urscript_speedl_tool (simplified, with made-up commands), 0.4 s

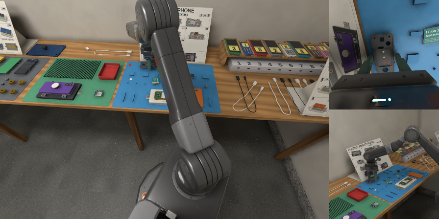R -90 576 763, 0 100 1, -8 1 -100, 62. Base. Camera 598, 0 81 58, 100 0 0

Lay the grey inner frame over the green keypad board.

speedl(in_tool([-0.001, 0.000, 0.000, -0.01, 0.00, 0.00]), a=5)
rq_move(133)
set_base([0.000, 0.000, 0.000])
